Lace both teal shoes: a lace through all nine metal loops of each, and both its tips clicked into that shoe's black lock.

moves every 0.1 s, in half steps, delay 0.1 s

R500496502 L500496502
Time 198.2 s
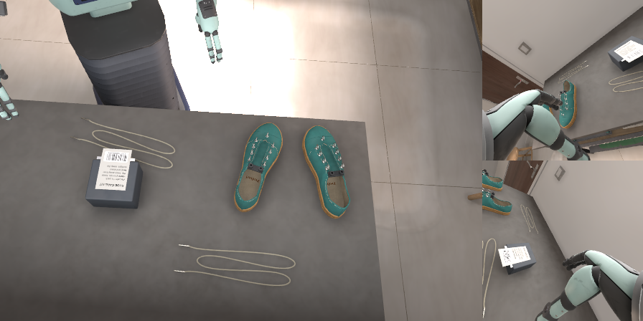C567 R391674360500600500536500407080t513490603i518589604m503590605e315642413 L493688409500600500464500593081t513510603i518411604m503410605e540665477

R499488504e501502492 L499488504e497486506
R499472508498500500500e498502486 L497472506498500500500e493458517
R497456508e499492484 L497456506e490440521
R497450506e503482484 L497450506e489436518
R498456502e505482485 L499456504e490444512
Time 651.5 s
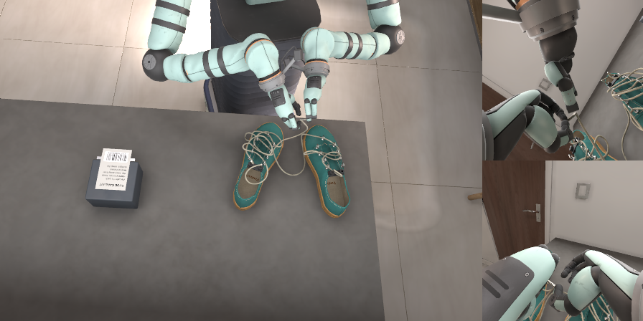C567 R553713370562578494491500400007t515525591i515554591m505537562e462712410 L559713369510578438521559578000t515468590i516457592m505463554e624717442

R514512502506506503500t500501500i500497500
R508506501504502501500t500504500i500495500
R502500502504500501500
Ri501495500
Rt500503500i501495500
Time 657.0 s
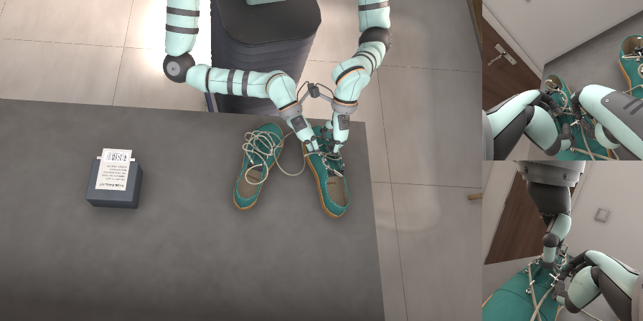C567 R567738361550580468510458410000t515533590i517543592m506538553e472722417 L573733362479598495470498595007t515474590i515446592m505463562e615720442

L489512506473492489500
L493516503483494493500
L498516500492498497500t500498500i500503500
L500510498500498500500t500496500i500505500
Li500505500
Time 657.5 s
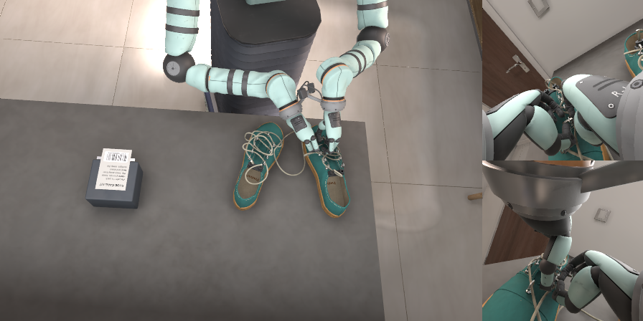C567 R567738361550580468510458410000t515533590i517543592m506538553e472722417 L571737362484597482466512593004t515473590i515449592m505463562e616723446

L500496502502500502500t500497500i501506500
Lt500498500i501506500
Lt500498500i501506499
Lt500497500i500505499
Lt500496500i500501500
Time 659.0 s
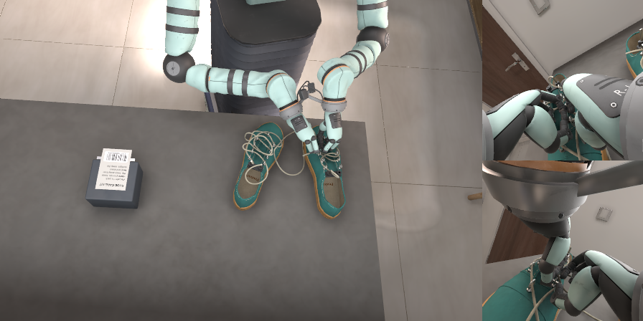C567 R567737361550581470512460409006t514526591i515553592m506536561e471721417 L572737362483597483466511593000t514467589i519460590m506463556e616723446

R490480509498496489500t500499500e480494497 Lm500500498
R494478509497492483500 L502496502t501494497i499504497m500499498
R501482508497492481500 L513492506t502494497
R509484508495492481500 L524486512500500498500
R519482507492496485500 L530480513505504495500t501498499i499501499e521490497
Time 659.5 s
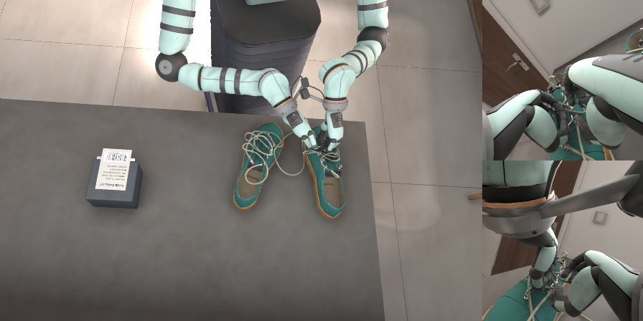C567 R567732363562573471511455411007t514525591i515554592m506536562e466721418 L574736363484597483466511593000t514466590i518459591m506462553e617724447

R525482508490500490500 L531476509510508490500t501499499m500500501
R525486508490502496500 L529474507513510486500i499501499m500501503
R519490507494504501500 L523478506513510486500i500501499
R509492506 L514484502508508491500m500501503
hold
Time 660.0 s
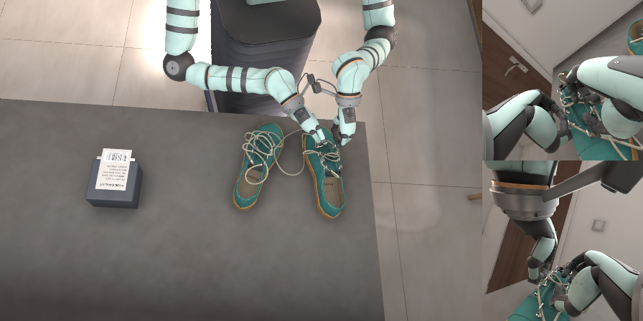C567 R572729364564569465508449414007t514525591i515554592m506536562e472724420 L581731365493599493475505597000t514467590i516458591m506463556e621720444

R500496502 Lm500500501
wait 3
L499498504
L497498504t501499499
hold
hold
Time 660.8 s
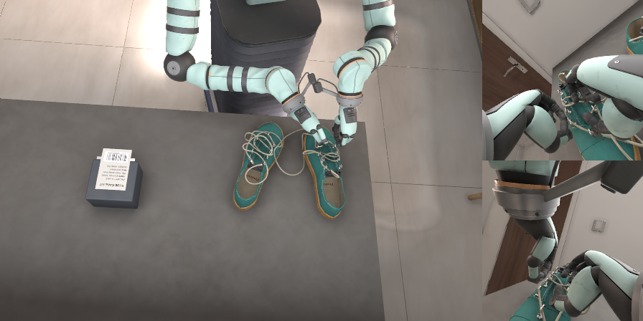C567 R572729364564569465508449414007t514525591i515554592m506536562e472724420 L581731365493600493475505597000t514467590i517458591m506463557e621720444

hold
R484492499 L494494501497500504500t500499500i500499500m500500501
R468488499498500502500 L484494499494502509500t500503500i499495501m500500503
R459498503495500505500e464490500 L476496500490504512500t500507501i499490501m500500505
R457512505494502509500e463492504 L474500500488504512500t501507501i499489501
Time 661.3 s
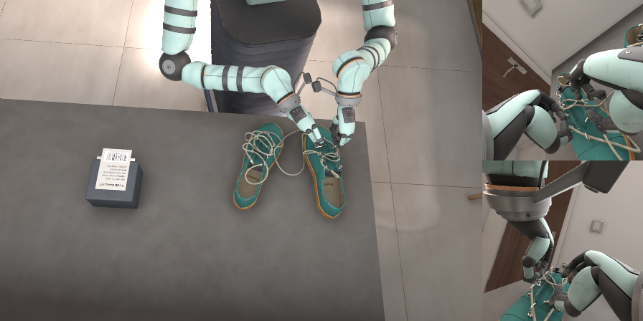C567 R566729364563569464509448415007t514525591i515554592m506536562e466723420 L578731364487599489476508597000t514470590i516453591m506464560e621720445

R461516505496502510500 L478500498488504510500i499493500
R469514505497502508500 L482500499490504510500t500502500
R483506503 L490500500i499500500
R494500501 L496498501
hold
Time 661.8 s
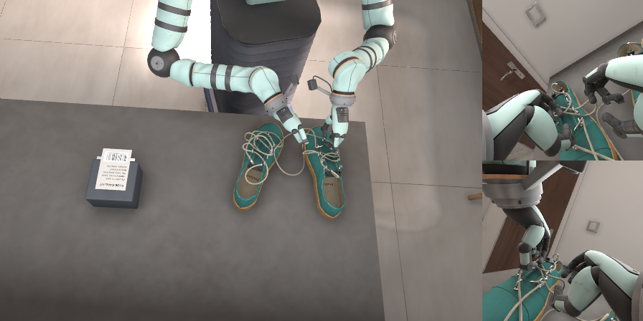C567 R559732364559571462510447416007t514525591i515554592m506536562e460723422 L573731363480597483478512597007t514475590i515447592m506463562e621722446

hold
L502502502490494509500
L502508502483490515500
L504512503479490517500
L502514502479488519500
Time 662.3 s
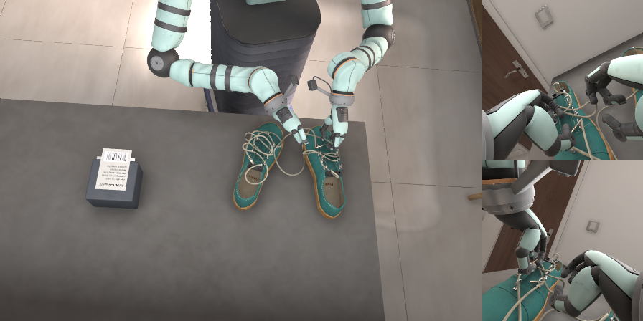C567 R559732364559571462510447416007t514525591i515554592m506536562e460723422 L573733363473592472471520594007t514475590i515447592m506463562e622725452

L502514502479488519500
L500514500479488517500
R500498502 L498514500482490513500
L494516499488492510500e497510518
L492514499493496505500
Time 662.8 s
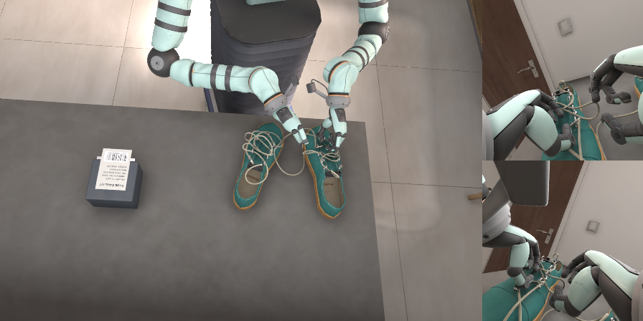C567 R559732364559571462510447416007t514525591i515554592m506536562e460723422 L573737362465582455459529586007t514475590i515447592m506463562e621730459

L492508501
L496504501
hold
hold
Lt500496500i501505500
hold
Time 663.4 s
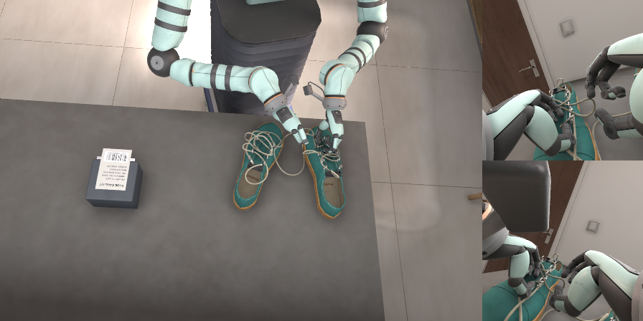C567 R559732364559571462510447416007t514525591i515554592m506536562e460723422 L572739362464581453458531585007t515474590i515447592m506463562e621731460

Li501505500
Lt500498501i501505500
Li500505500
L498498502t499498500i500505500
Lt499496500i500505499
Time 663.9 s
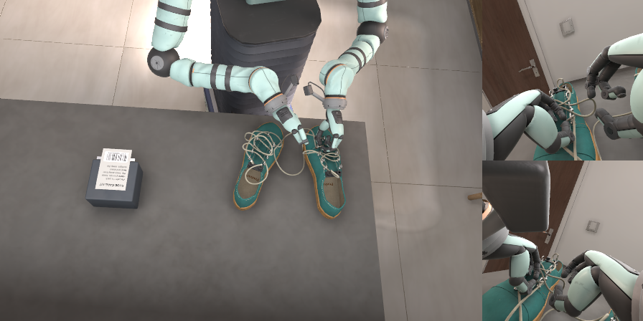C567 R559732364559571462510447416007t514525591i515554592m506536562e460723422 L572739362464581453458531585000t515470591i516455592m506463562e621731460

Lt500496500i501505499
Lt500498499i500502499
Lt501497498i501504498m500500498
Li501504497m500500497
Lt500496498
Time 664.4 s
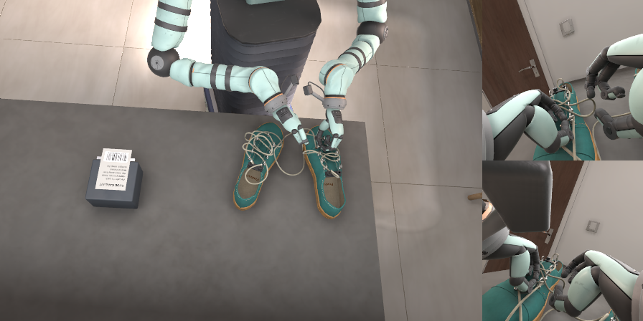C567 R559732364559571462510447416007t514525591i515554592m506536562e460723422 L572739362464581453458531585000t515469590i516457592m506463561e621731460

Lm500500497
hold
Lm500500498
Lm500500498
Lt500497499i500503498
L500496502503498494500i500504498
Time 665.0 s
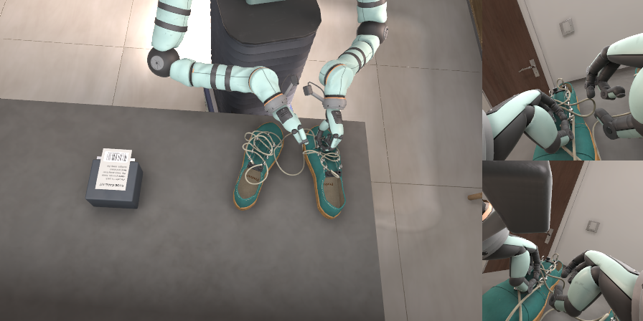C567 R559732364559571462510447416007t514525591i515554592m506536562e460723422 L572739362464581453458531585000t515468590i516457591m506463557e621731460

L499494504509492485500
L499492504512488478500m500499499
L497490504515488474500t501496498e469494470
L499490504512492476500e481488470
L504492503507496481500e491490480
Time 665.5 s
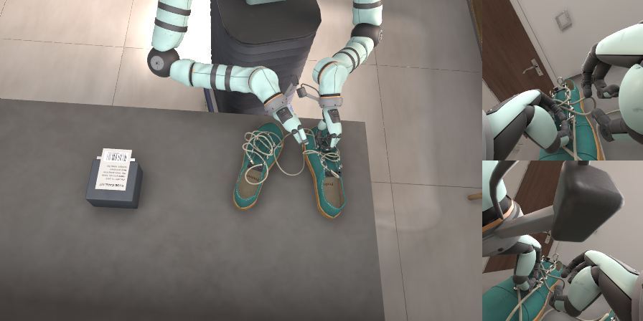C567 R559732364559571462510447416007t514525591i515554592m506536562e460723422 L572738362482590459456530585000t515469590i516457592m506462555e614730455

L508492503505502485500t500496498
L508494503504504487500
L508494501504508490500
L508494499503514492500
L508494499501516492500
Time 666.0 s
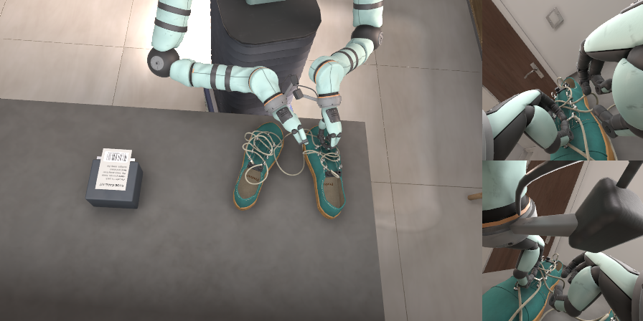C567 R559732364559571462510447416007t514525591i515554592m506536562e460723422 L574738363492593464462531587000t515469590i516457592m506462555e615728453

L510494500499518492500
L508496501501514496500
L506496501500506498500
L504496501500502500500
hold
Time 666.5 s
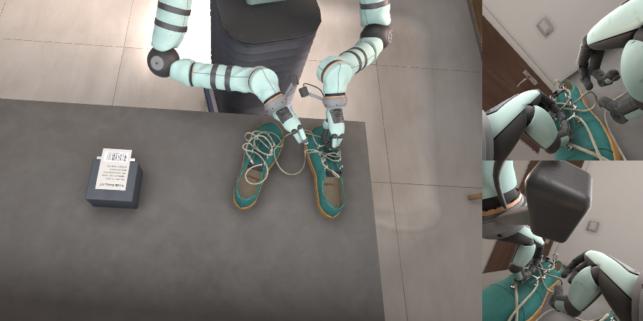C567 R559732364559571462510447416007t514525591i515554592m506536562e460723422 L576737362493593465475532591000t515469590i516457592m506462555e621726452

hold
L502496498501512494500
L505492497504524489500
L507490495506530487500
L507492493507530485500e541462476
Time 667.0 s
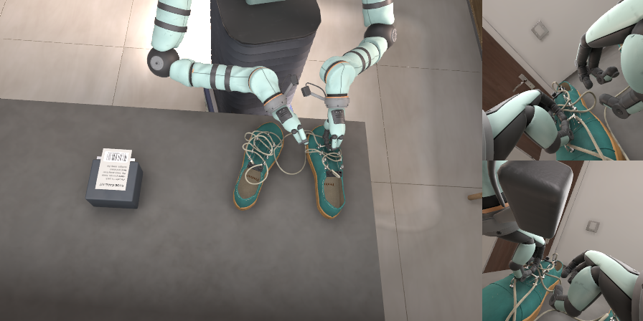C567 R559732364559571462510447416007t514525591i515554592m506536562e460723422 L576736361494595468488531594000t515469590i516457592m506462555e626722450

L507492493507530485500
L505490495506526489500t500495498i501505497
L502492498503516494500t500494497
Lm500500499
Lt500496498i501504497
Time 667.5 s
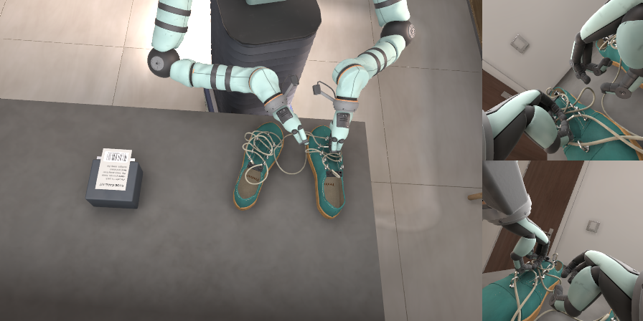C567 R560732364559571462510447416007t514525591i515554592m506536562e460723422 L578735360498596473510527596000t515468590i516457592m506462555e632716446

hold
R502496500 L502496502502498500500i501504498
R516494501500504500500 L505492505510492502500m500500501
R532490501502508500500 L509486508516486503500
R549484500502512498500 L512484510520482503500
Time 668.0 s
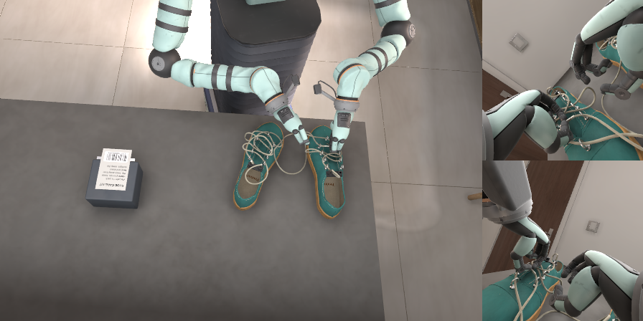C567 R562732364558572461508447416007t514525591i515554592m506536562e465724422 L579734360498597478507522597000t514468590i516457592m506462555e631715445

R559482502503514496500e576512497 L514482511522482504500
R550484502503512496500 L512482510522482504500i501505497m500500499
R536486502502508498500 L509484508518484503500t501495497i501506496
R518492501 L505490505510490500500t501496498i500505497m500500498
L502494502504496499500i499504497m500500499
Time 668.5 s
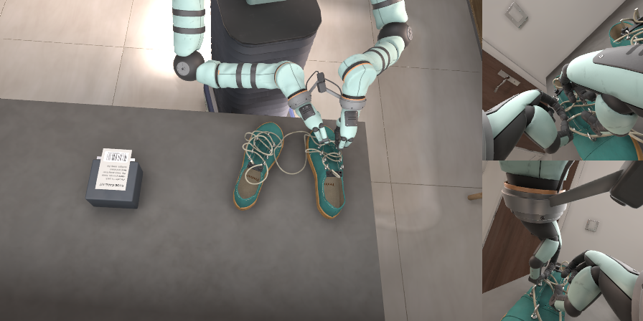C567 R574729364555572457499449414007t514525591i515554592m506536562e480727422 L582731363496600495491505599000t515469590i518457592m506462554e627714441

hold
Lm500500501
R500496502500502502500
R508498501502510511500 Lt501497499m500500502
R516502501505518519500 Li501504498
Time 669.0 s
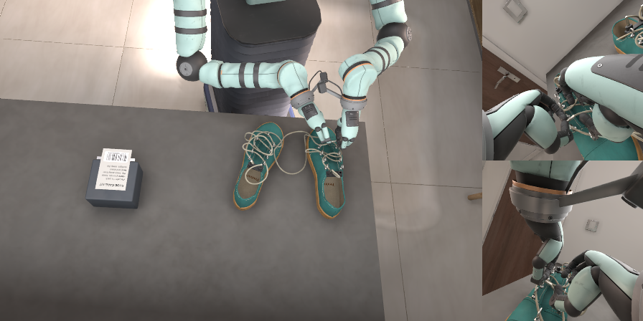C567 R574729364553573456499449414007t514525591i515554592m506536562e483727422 L582731363497600496490504599000t514469590i516457592m506462554e627714441

R518508499505516519500 Li500503498
R515512496502512514500 Lm500501501
R509506497501506506500 Lm500501501
hold
Lm500500501
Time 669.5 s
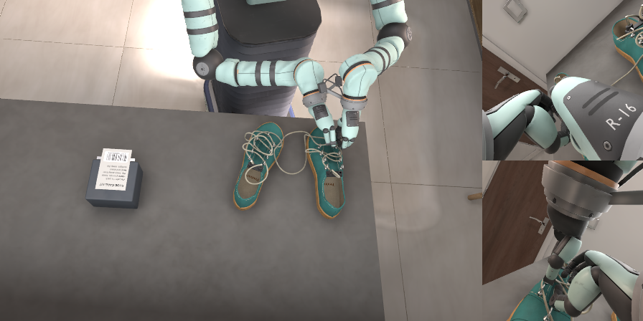C567 R578731362539580454495452413007t514525591i515554592m506536562e492727423 L582731363497600496490504599000t514469591i516457592m506463556e627714441

hold
Rt500503500i500497500
R500496502502500500500t500505500i500495500
R500496502504500501500
Ri500495500
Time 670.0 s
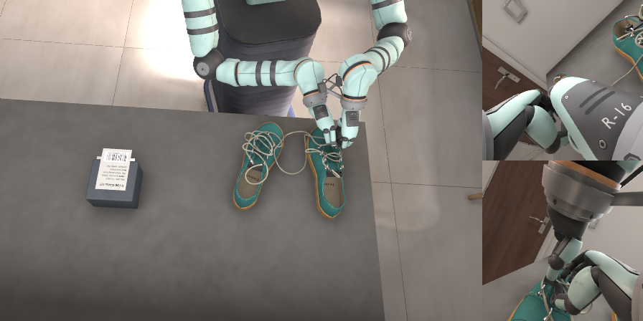C567 R578731363539580455495453412001t514529591i515550592m506536562e492727423 L582731363497600496490504599000t514469590i516457592m506463557e627714441

Rt500502500i500495500
Rt500502500i501495500
Rt500503499i501495499
Rt500504499
Rt500504500
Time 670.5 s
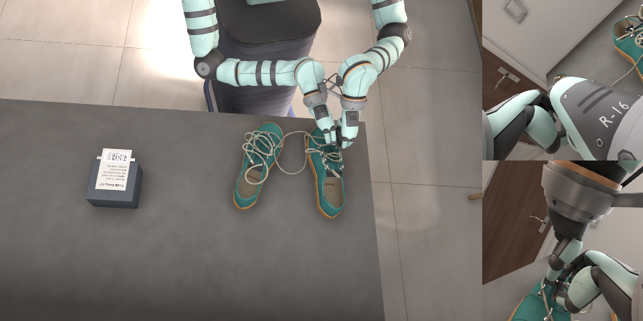C567 R578731363539580455495453412000t514532591i516544592m506536562e492727423 L582731363497600496490504599000t514469591i516457592m506463557e627714441

Rt500500499
Rt501502498i501497498m500500498
hold
Rt501504498i501496498m500500497
Ri500497499m500500497
